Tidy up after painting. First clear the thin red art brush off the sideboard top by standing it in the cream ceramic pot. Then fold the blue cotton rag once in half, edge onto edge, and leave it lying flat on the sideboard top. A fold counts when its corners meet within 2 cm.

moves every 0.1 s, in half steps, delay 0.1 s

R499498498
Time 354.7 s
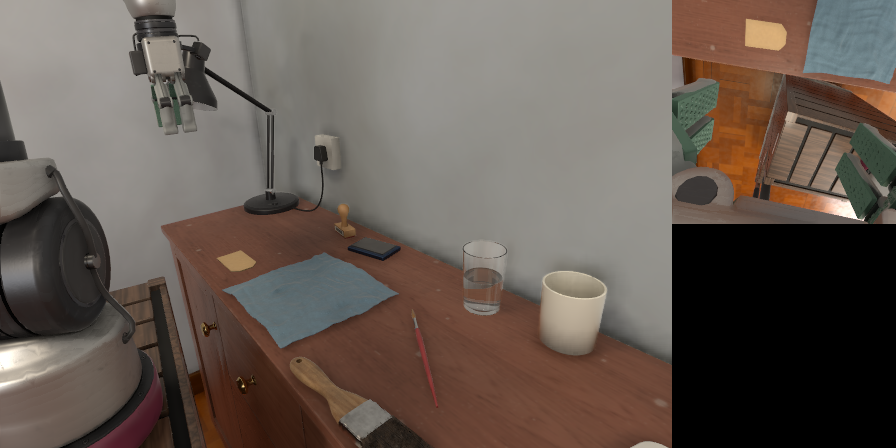C522 R429522440499600499544500410112

R503498495500498500500
R513500489500496500500
R535504478500490500500
R556510467500486500500
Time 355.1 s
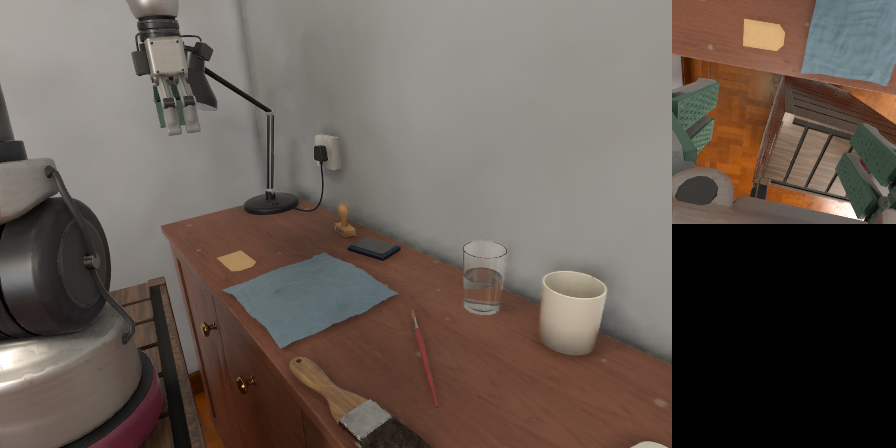C522 R431523438499600499546500411112

R576516456501480498500
R588520449501476498460
R597522445501474498460
R600524444501472498460
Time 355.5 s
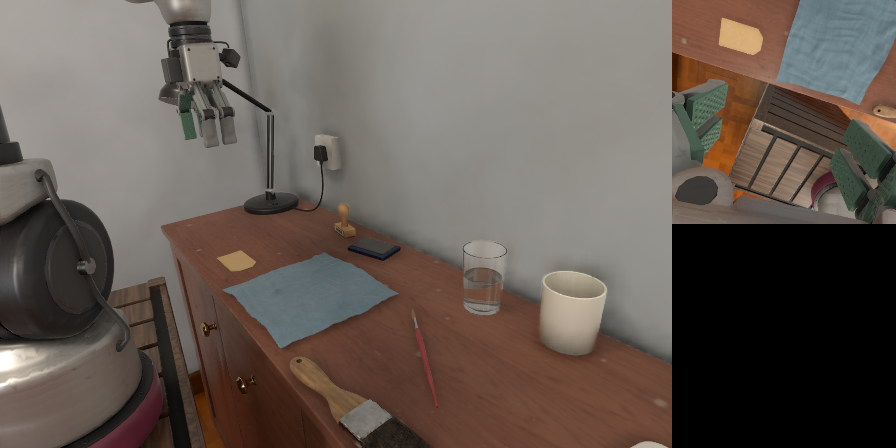C522 R447527429499600499559500419091

R598526443499472498460
R597528445499474498462
R597532445499474496500
R597536445499472496500
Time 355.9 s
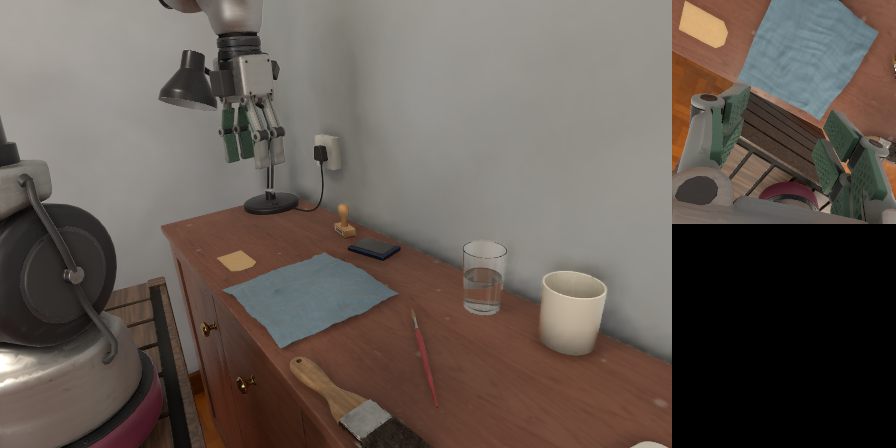C522 R468533418498600500573501432064

R597538445499472498500
R595540447499474498500
R594544449499474496500
R592548448499472496500
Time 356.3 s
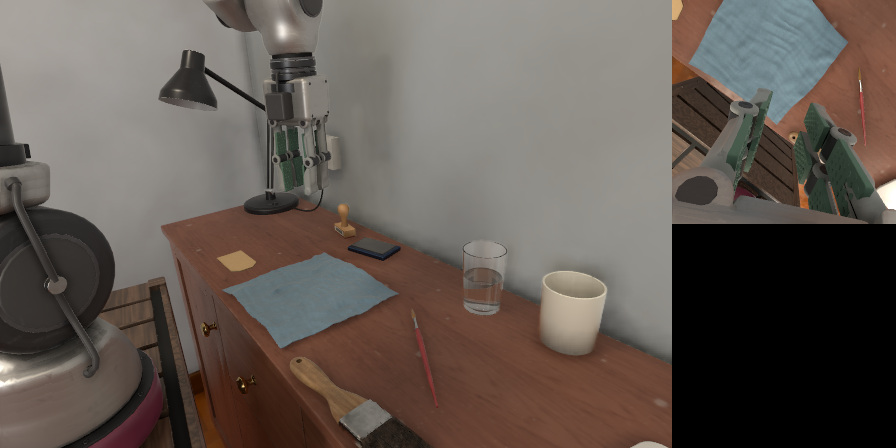C522 R487542407499600500585501447034

R590554449499472498500
R585558452499472498500
R582566456499472498500
R578572457501472498500
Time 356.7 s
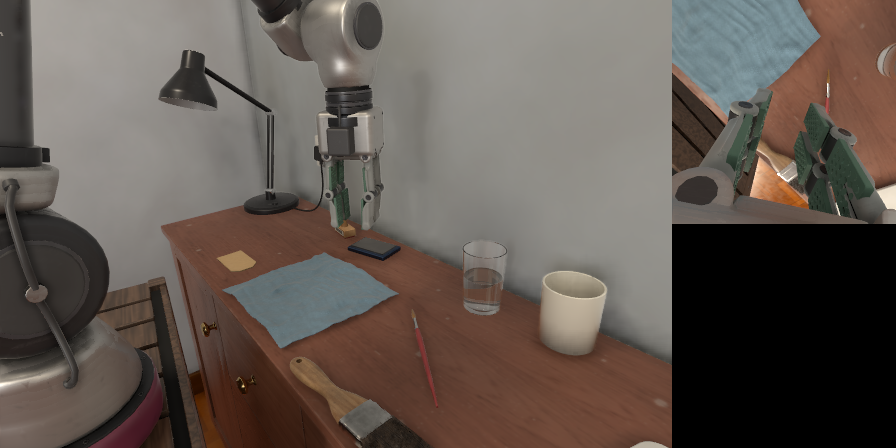C522 R506553397499600500594501465034

R570582461501474498500
R561588466499474496500
R548596474499474496500
R537598479499474498500
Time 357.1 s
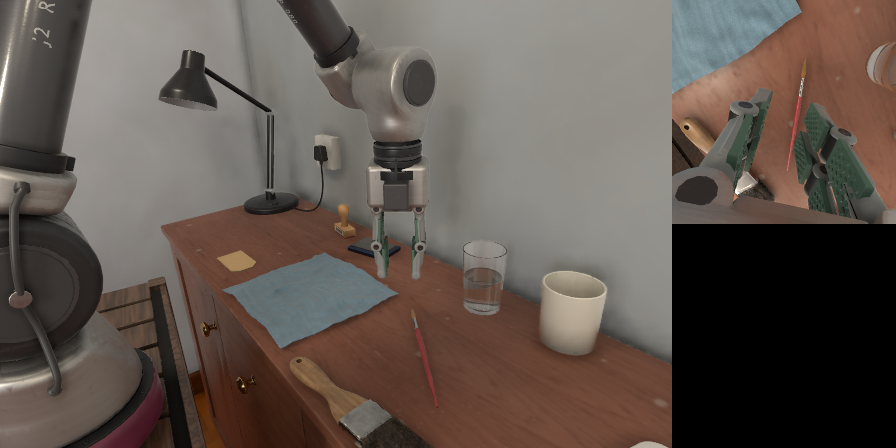C522 R520571389499600500599501483034

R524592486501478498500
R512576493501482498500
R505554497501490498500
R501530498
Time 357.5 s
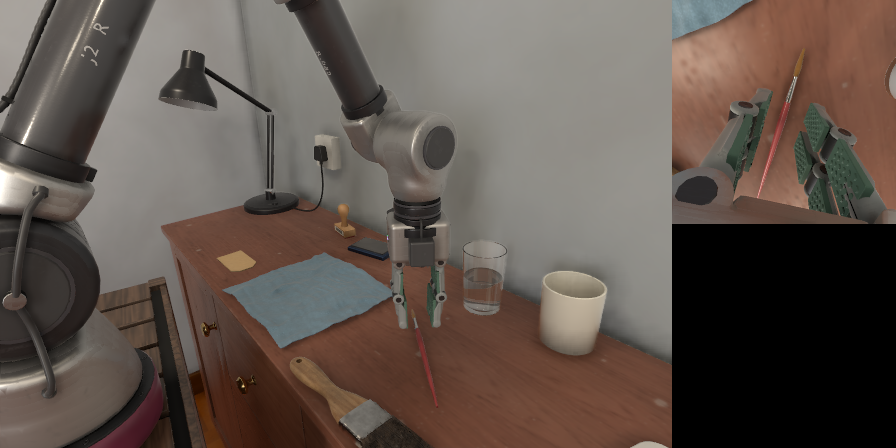C522 R524590386499600500600501498034

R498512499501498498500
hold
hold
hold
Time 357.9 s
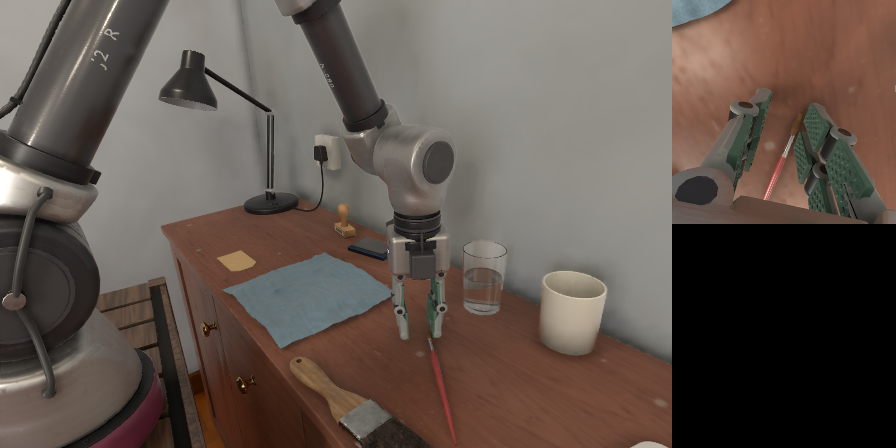C522 R524592386500600500600500499034

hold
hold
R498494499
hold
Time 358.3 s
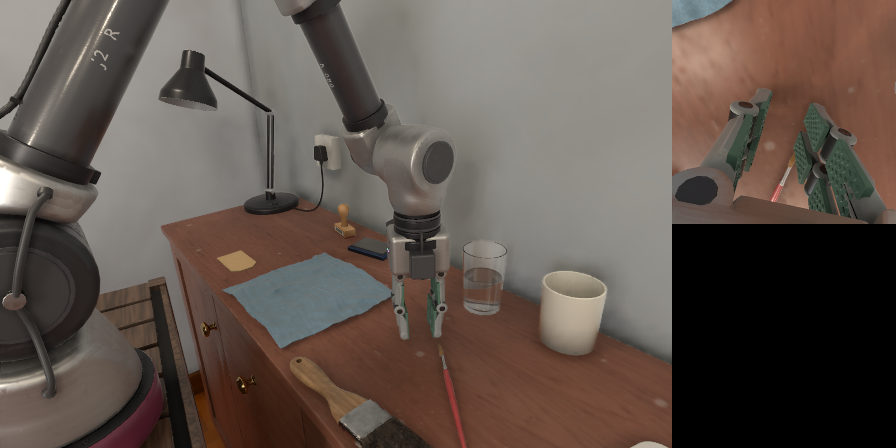C522 R524592386500600500600500499034

hold
hold
R500494494
R502492484500502500500
R507492467
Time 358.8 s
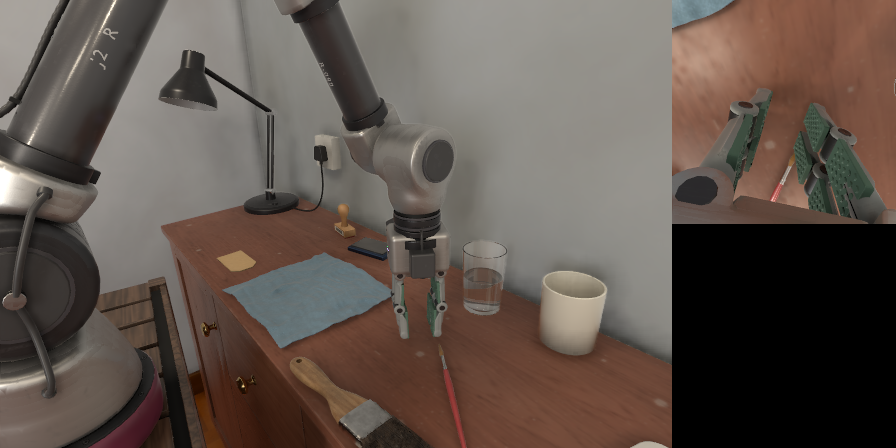C522 R524591386500600500600500499034

R509492451500502500500
R514492433500504500500
R516494426498506499500
R515498429
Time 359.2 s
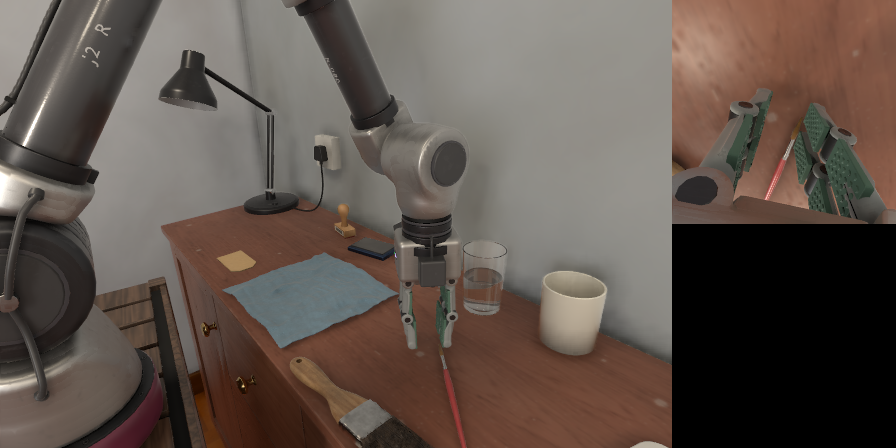C522 R526590377500600501600500497034

R512502441498502499500
R507502458500502500500
R505502474
R501500488
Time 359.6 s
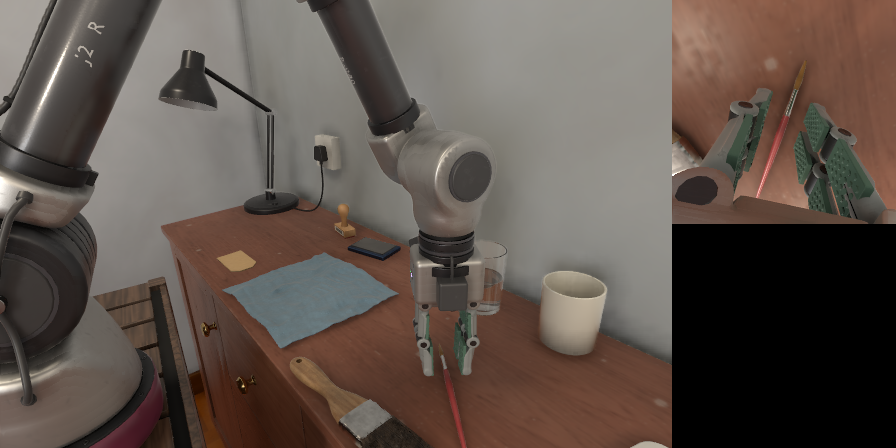C522 R529591364500600501600500494034

R499498496
hold
hold
R498500501
R498504501
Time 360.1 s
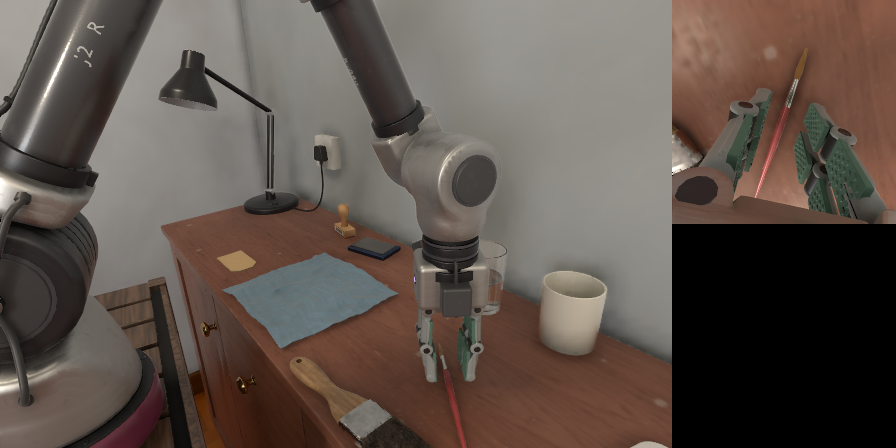C522 R529591363500600501600500494034

R498508499
R498508499
R498508499
R498508501
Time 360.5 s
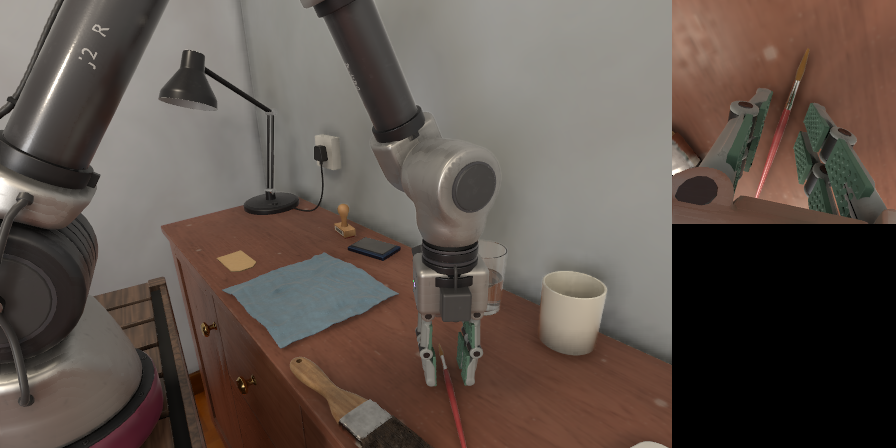C522 R529593363499600500600501494034

R498510499
R498510499
R498510499
R498508501
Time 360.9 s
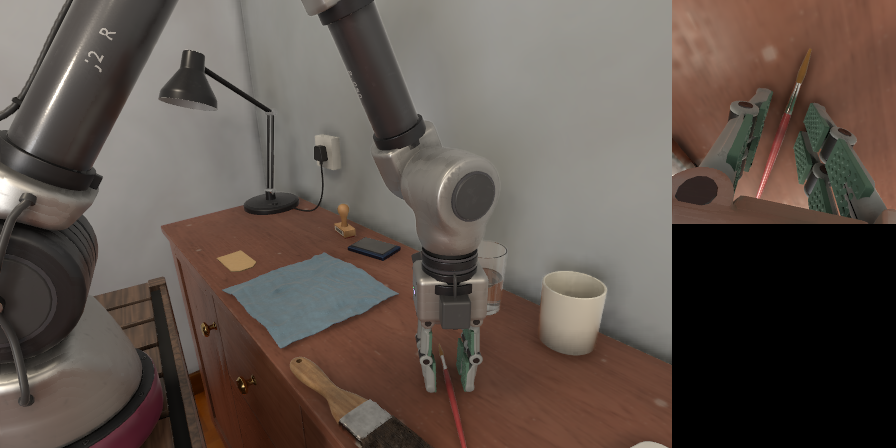C522 R529596363500600500600500494034

R498496499
hold
hold
R498498501
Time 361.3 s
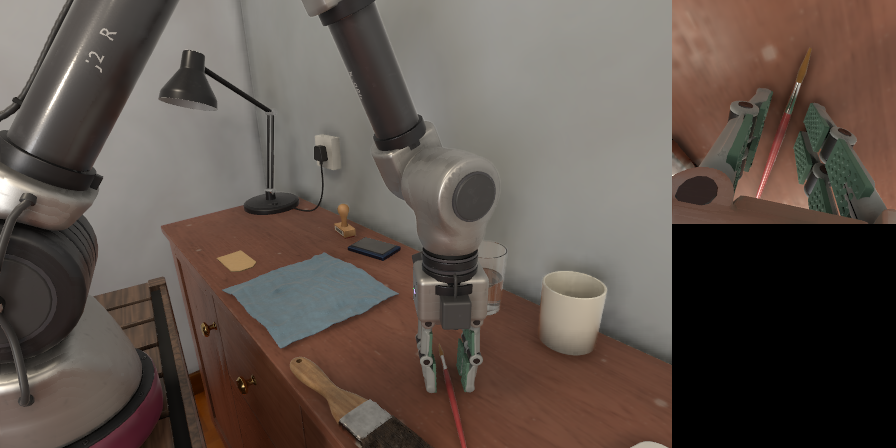C522 R529595363499600500600501494034

hold
hold
R500498500500500500466
hold
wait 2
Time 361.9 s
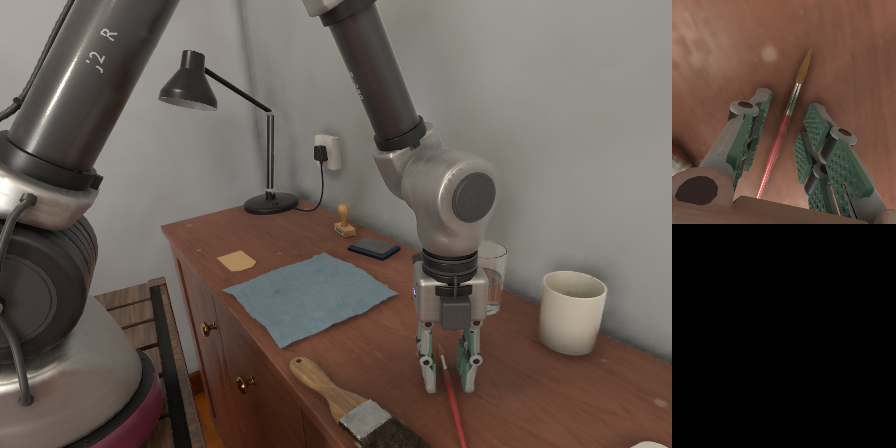C522 R529596363499600500600501494031

hold
hold
R498492499
R498486501501500498500
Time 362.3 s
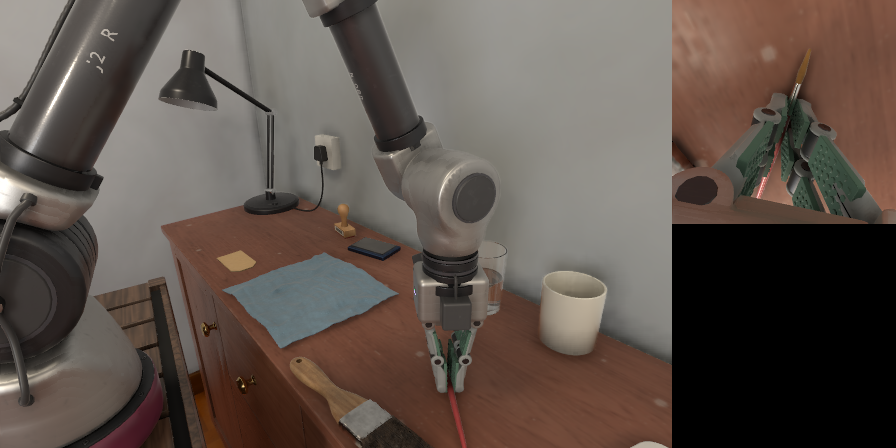C522 R529596363499600500600501494007

R498472501502500499500
R499450502509498498500
R503426503515496498500
R507404506521494497500
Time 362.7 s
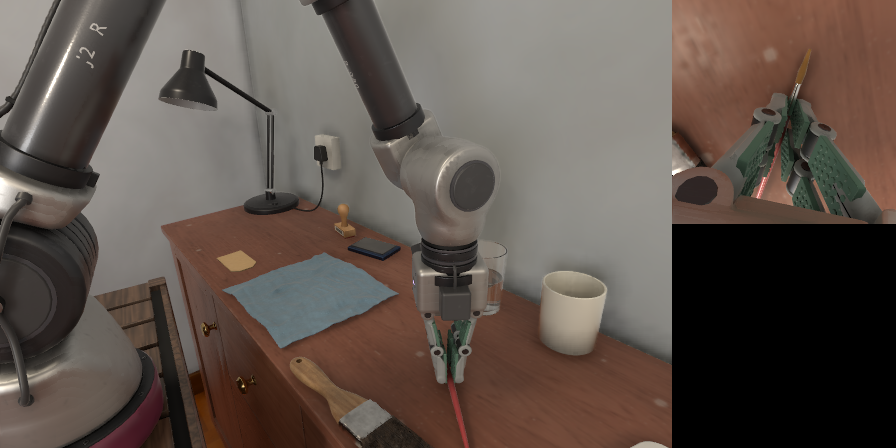C522 R529590363501600503600500495007

R511390511526494497500
R519384515530492496500
R526388519532490496500
R533392525536490495500
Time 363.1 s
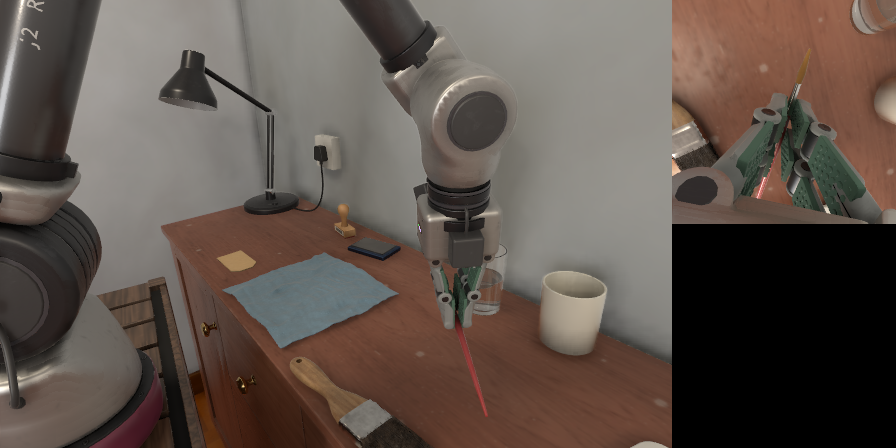C522 R532570365504598520600497499007

R542400530538490496500
R549410534539490494500
R554422537541490494500
R555434542541490494500
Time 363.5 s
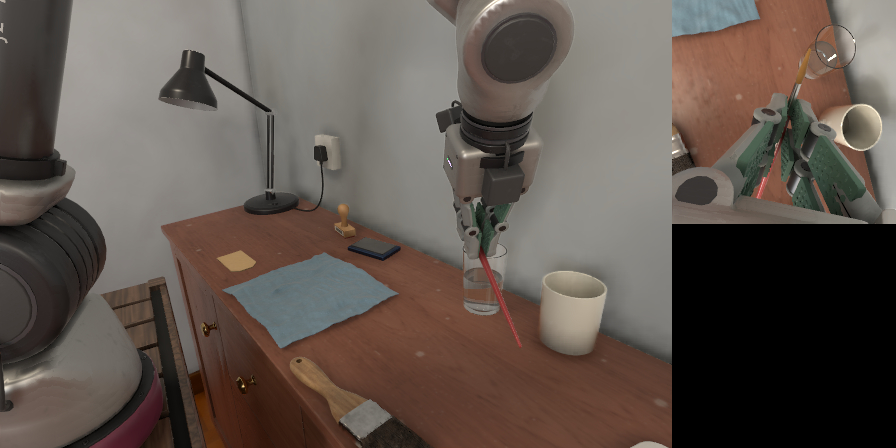C522 R541549371505589544600492504007

R557446542541490494500
R559460543541490492500
R560472541541490492500
R556484540541490494500
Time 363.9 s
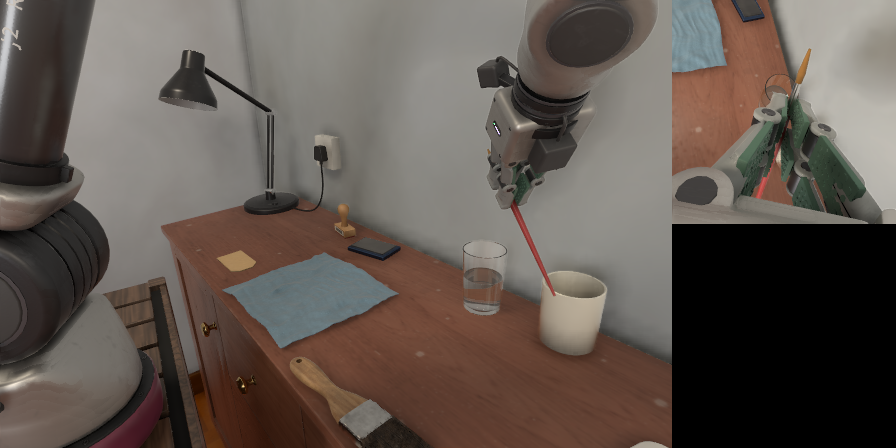C522 R555538381505571570598484509007

R550492536539490494500
R544500530537492493500
R533504523530494496500
R521504516521496497500
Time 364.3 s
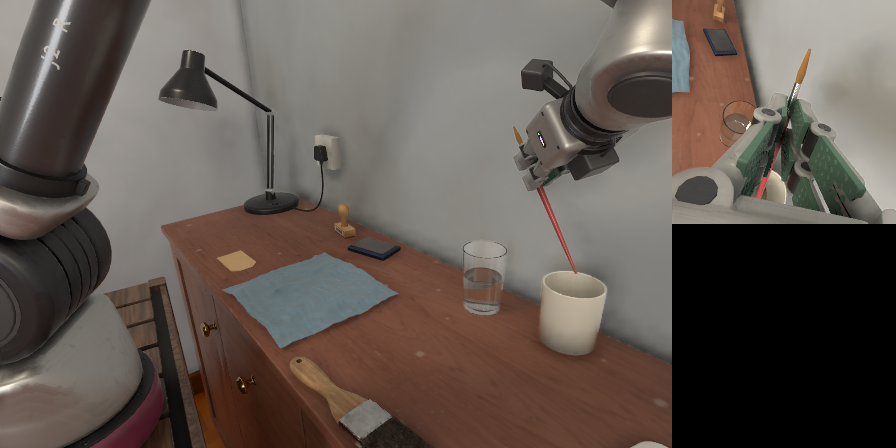C522 R565536387503551586597478510007

R510504511511498499500
R503500505
R499498502
hold
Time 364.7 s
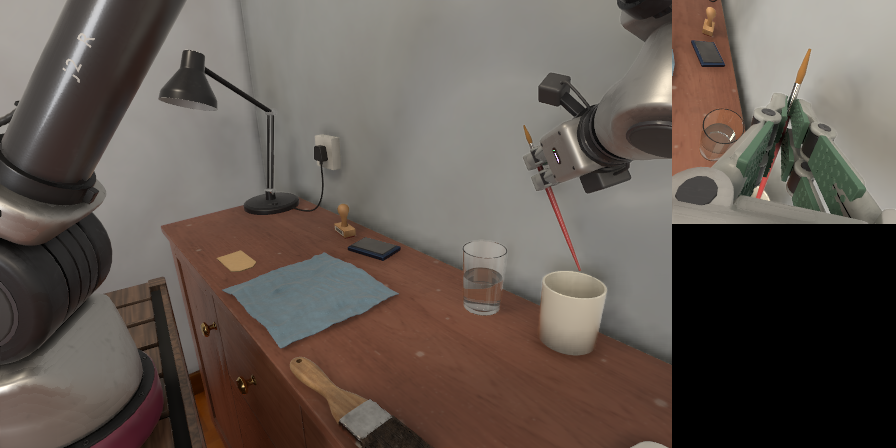C522 R568537389502544590597476510007

hold
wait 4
R496504501
R498514501
R500532500
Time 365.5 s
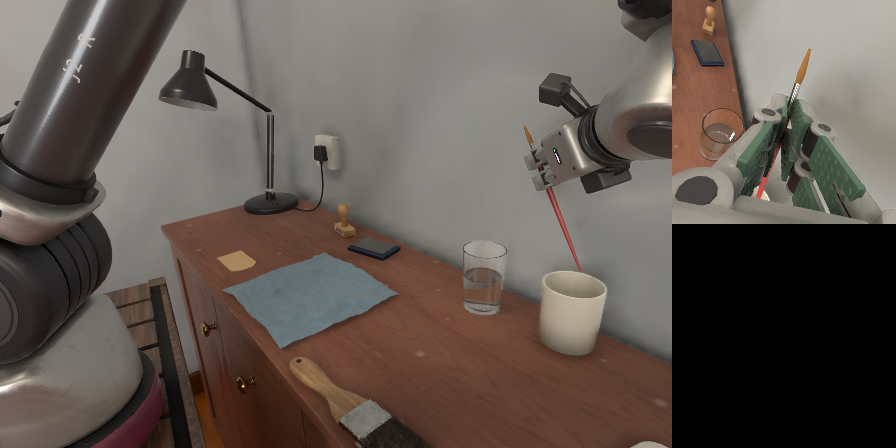C522 R568538389502545590597476510007

R501548496
R502564494
R502574494
R501574496
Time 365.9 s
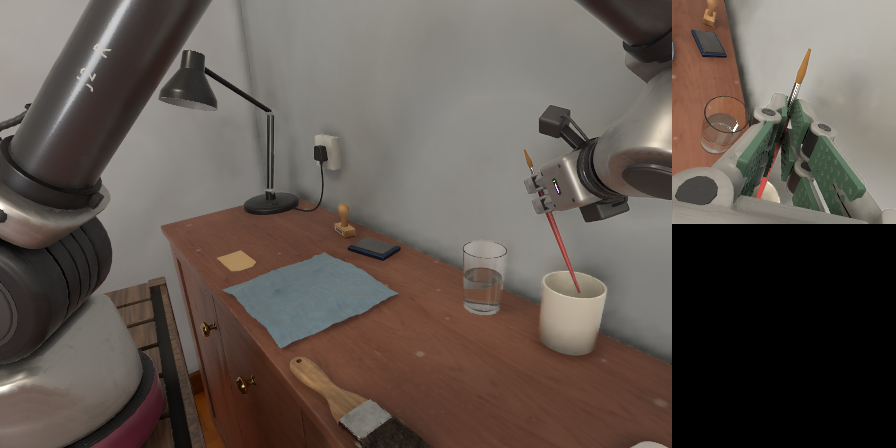C522 R568548388502544590597476510007

R501564496
R501548496
R501534498
R500518500
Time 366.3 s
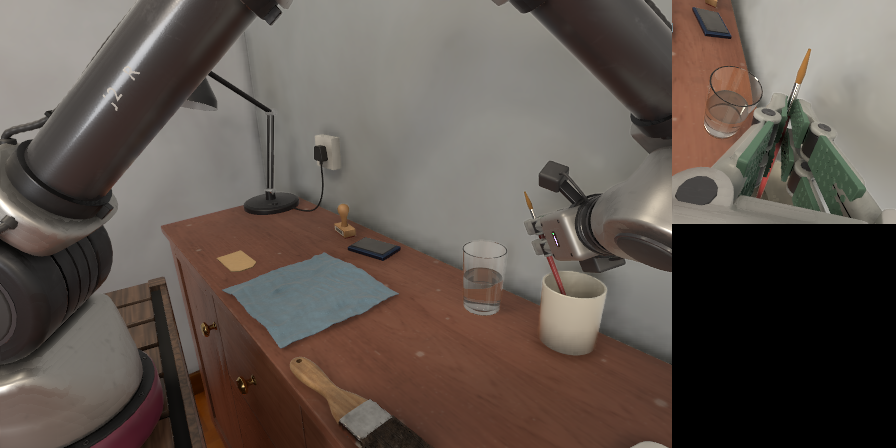C522 R569563387502544590597476510007

R498508499500500500525
hold
hold
R498496501
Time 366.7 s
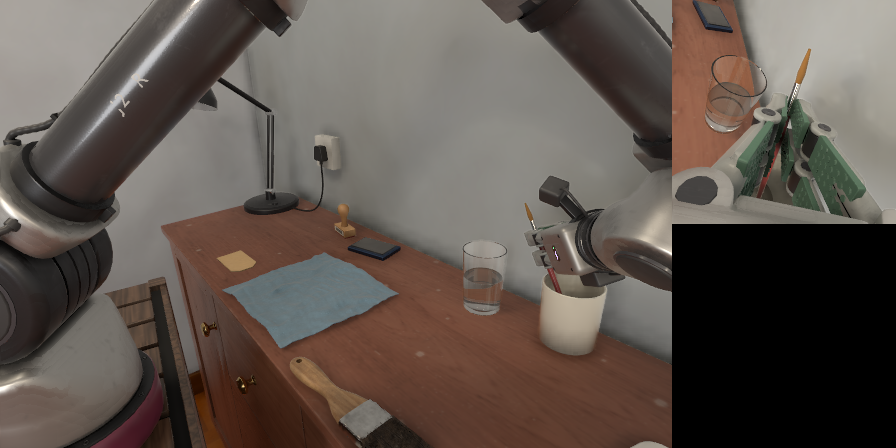C522 R569565387502544590597476510007

hold
hold
hold
hold
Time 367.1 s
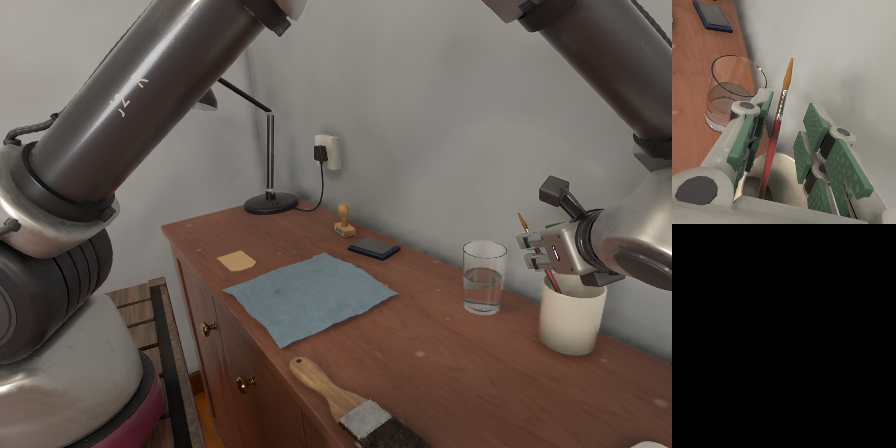C522 R569565387502544590597476510032

R498490493
R496480484
R494464476498502501500
R490448475493508504500
R480436480488514507500
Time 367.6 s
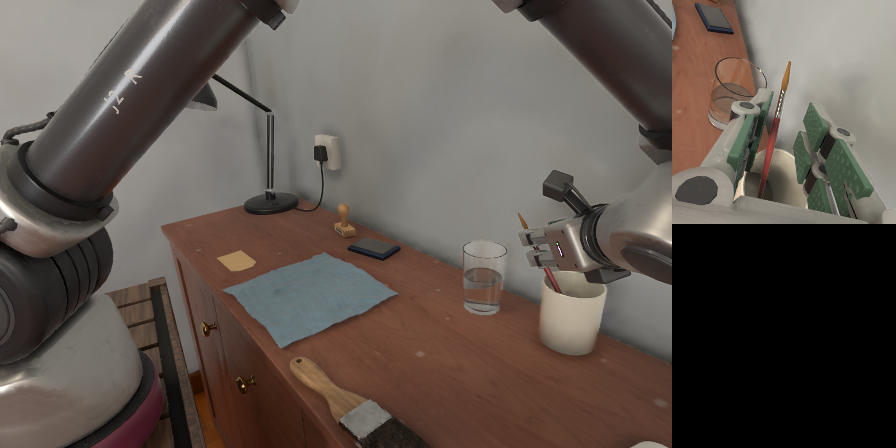C522 R569562384502545589597477509032

R469432492483518510500
R456436509480522513500
R446446525477524517500
R438458537477526517500
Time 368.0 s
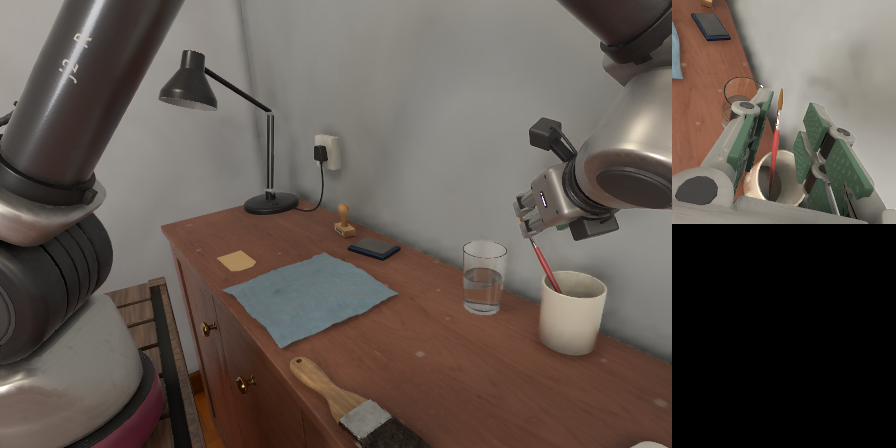C522 R563549382509555583599484499032

R433470542477526517500
R430482545477526517500
R431490548475526516500
R431500550475526516500
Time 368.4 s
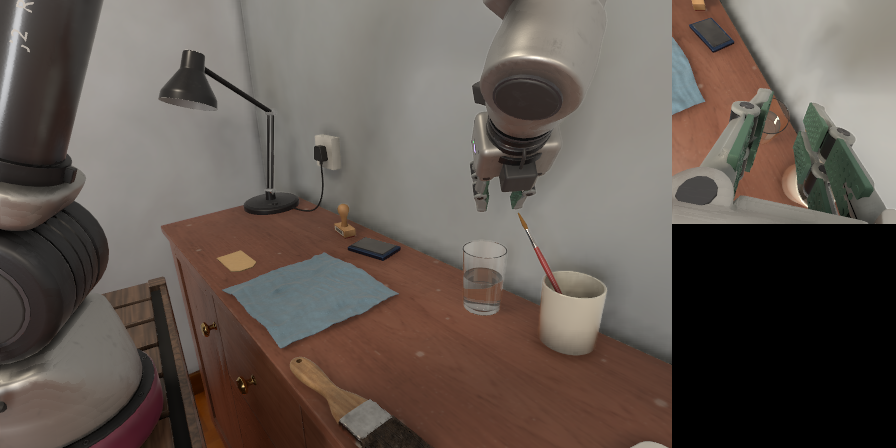C522 R550543390516569571598495482032

R431508550477526517500
R433520548477526517500
R436528547477526517500
R439536544477526517500
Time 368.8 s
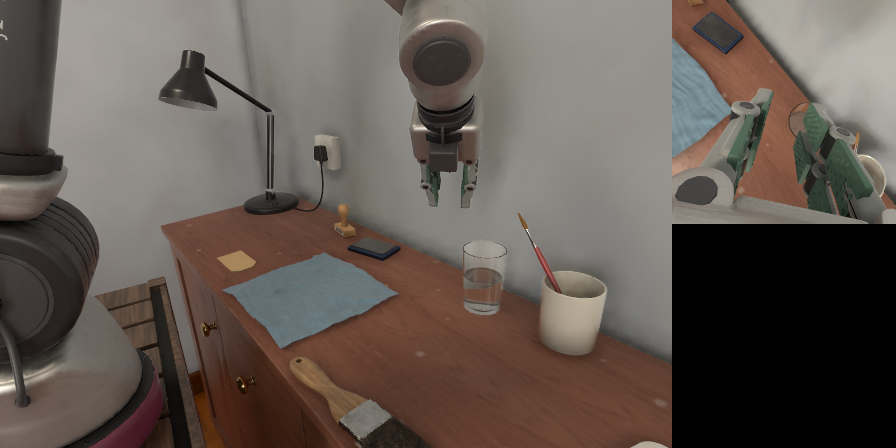C522 R537546400519582554593502464032

R444544541477526515500
R448552538477526515500
R453560535477526517500
R459568528477528517500
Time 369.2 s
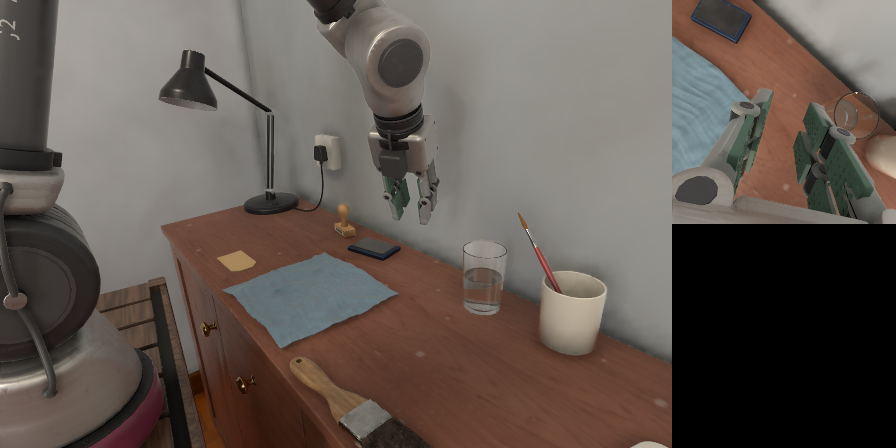C522 R525555409517592537585505448032

R465572524477528517500
R471576517477528515500
R478578513477526515500
R483578508479526515500
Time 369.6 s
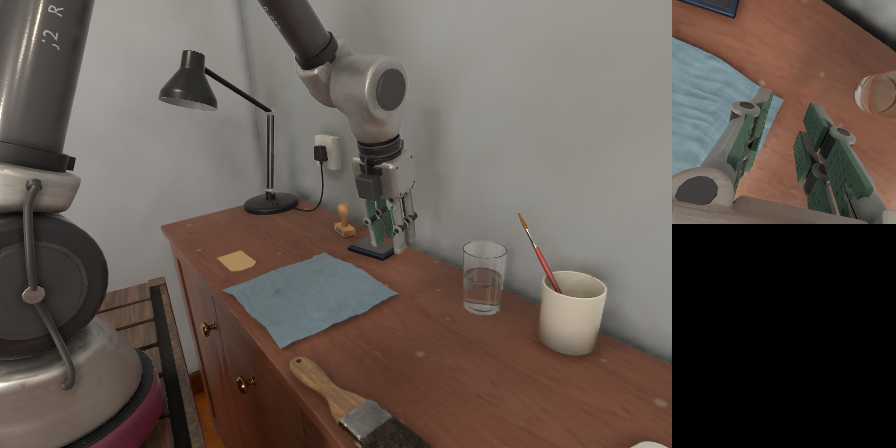C522 R518571414511598517573504431032

R488574505481524516500
R493562502485518510500
R494550500490512508500
R496530499495506503500
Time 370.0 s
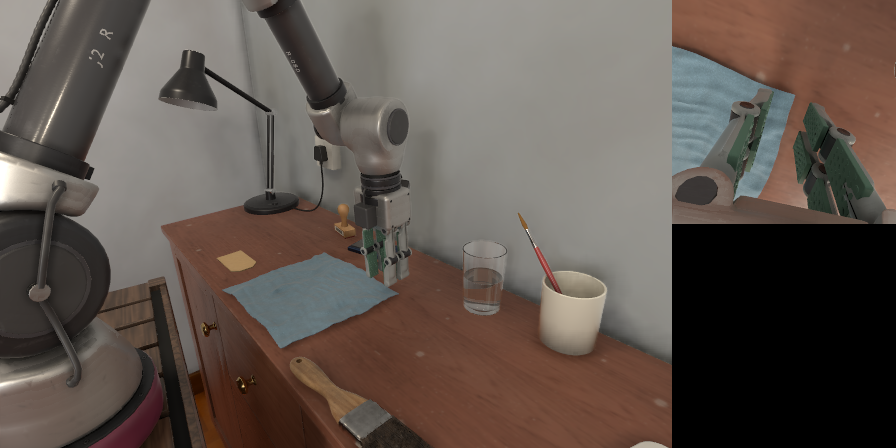C522 R516586415502600502560500420032

R498516499
R498504499500500500500
hold
hold
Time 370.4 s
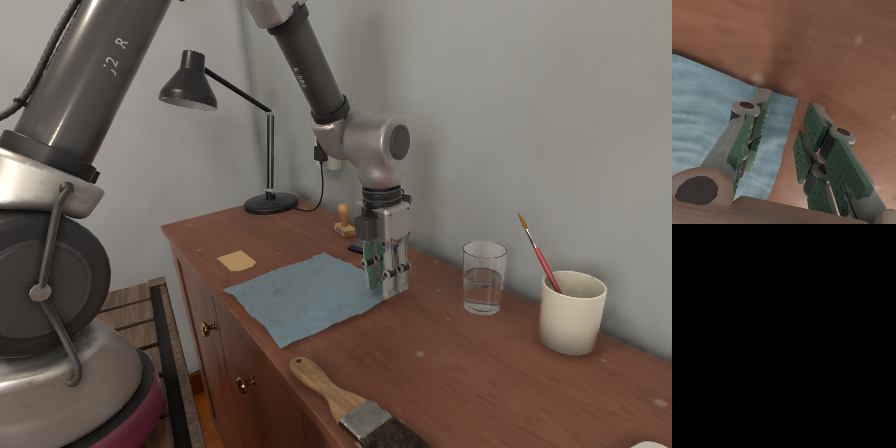C522 R516591416501600500558499419032

hold
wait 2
R501496496
hold
hold
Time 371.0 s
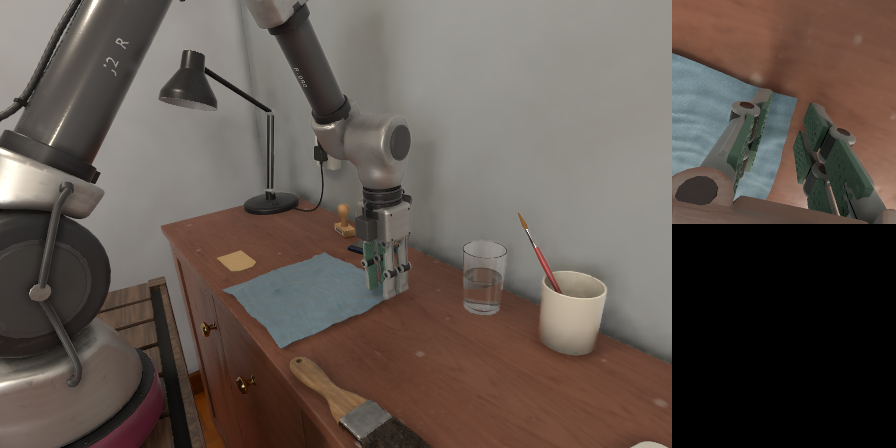C522 R516591415501600500558499419032

hold
R498504499
R496514501
R496522501
R496522501
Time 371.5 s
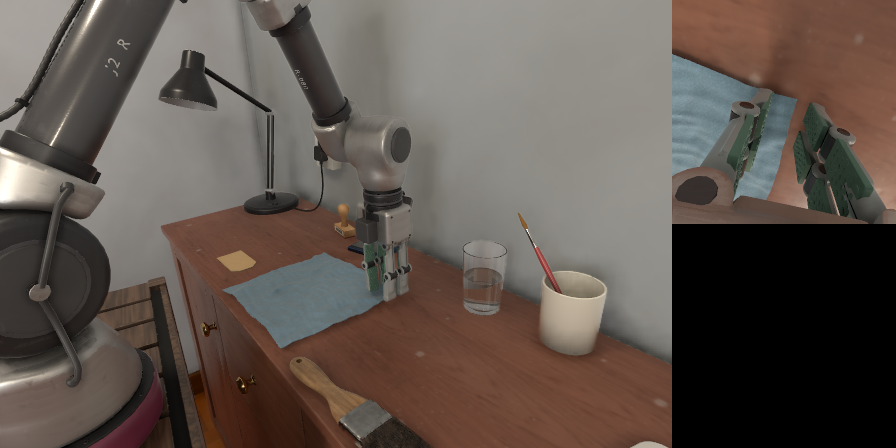C522 R516593415501600500558499419032

R498516499
R499508498
R499508498500502500468
R499504498
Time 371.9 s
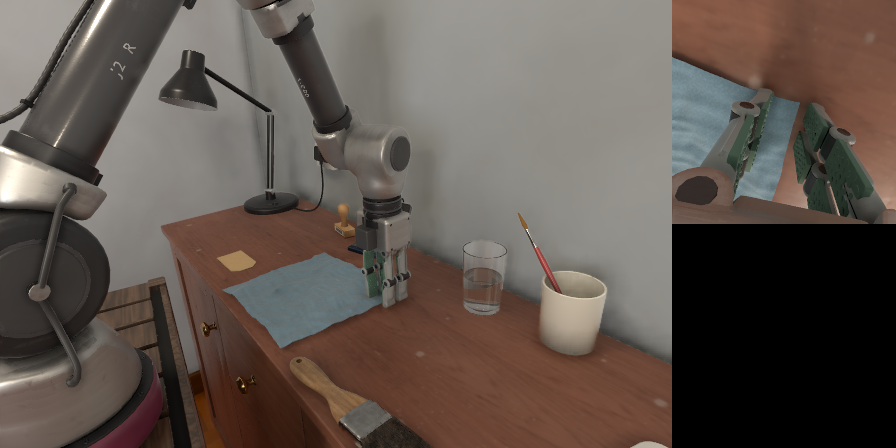C522 R516595416500600500558500419032

R499502498
hold
hold
hold
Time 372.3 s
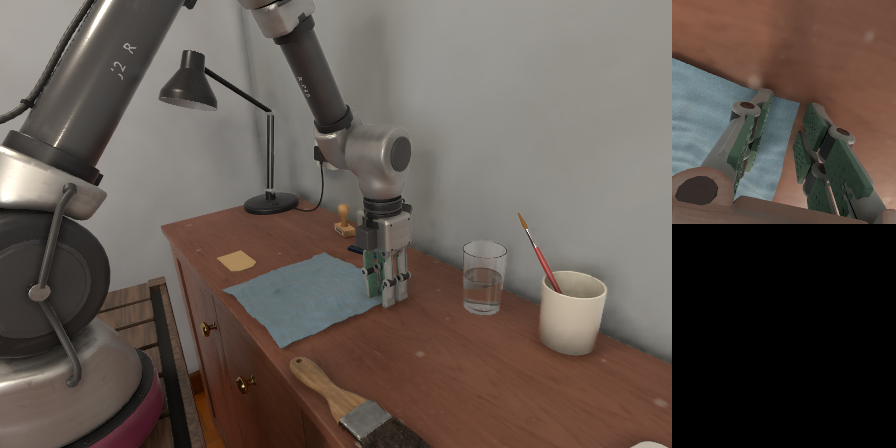C522 R515595416500600500558500418027

hold
hold
hold
hold
R498494501
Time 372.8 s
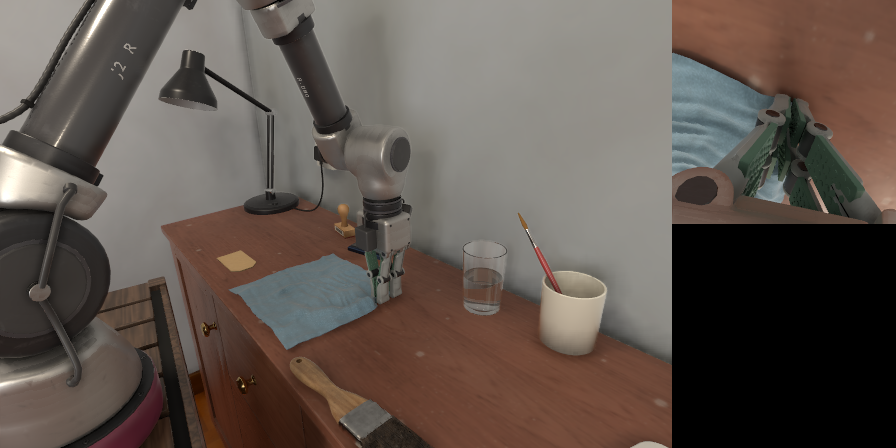C522 R515596416500600500557500418002

R495488505
R491474512
R485458519
R478440529
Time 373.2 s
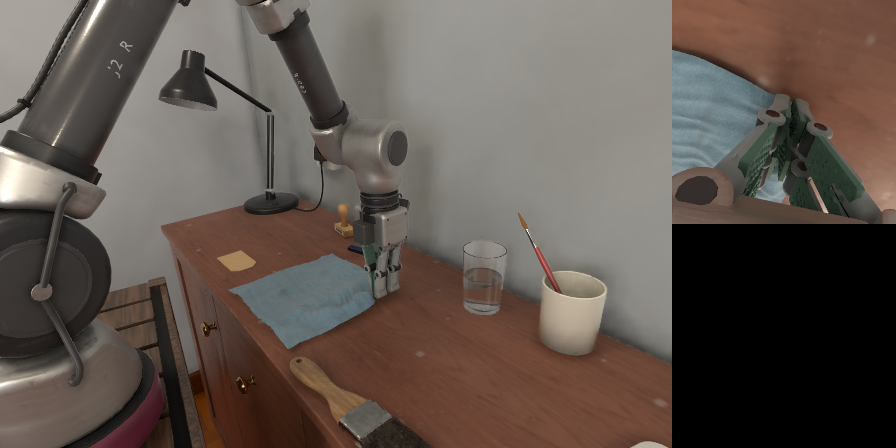C522 R514592417500600500557500418002

R473432540
R465430553
R459436560499502502500
R455448567
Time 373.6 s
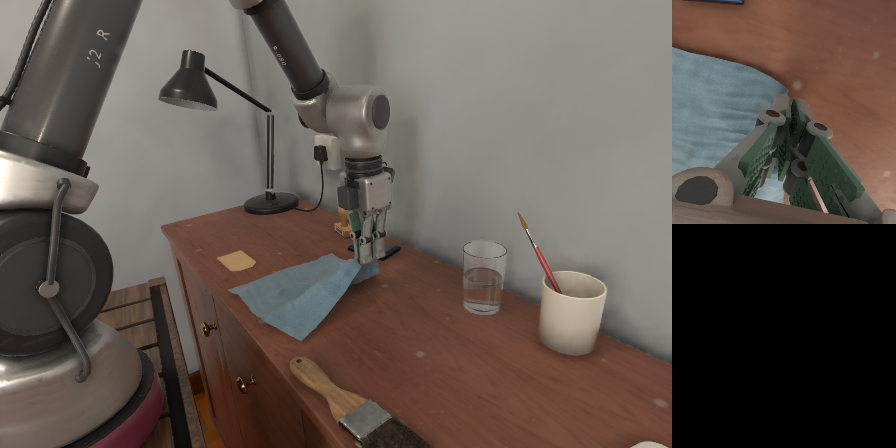C522 R508579427501600500557499418002

R452462570500502500500
R449482573
R449502575502502501500
R452526570
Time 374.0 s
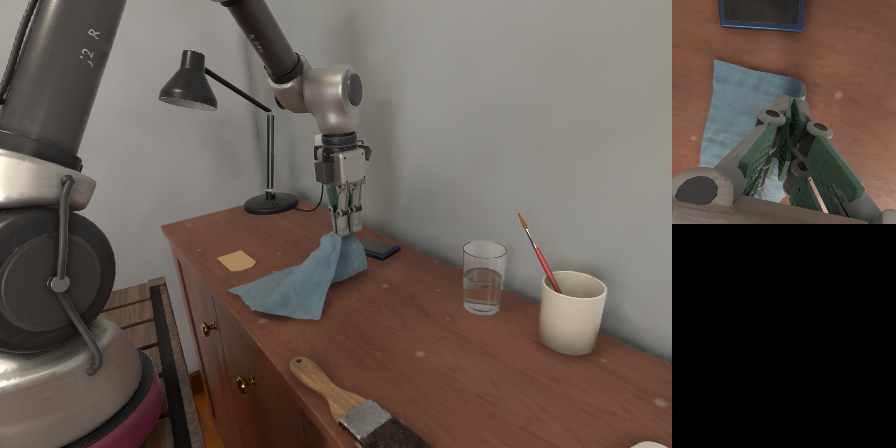C522 R499573442501600499556498417002

R456546563501502502500
R464560550
R473566540502502501500
R480558528
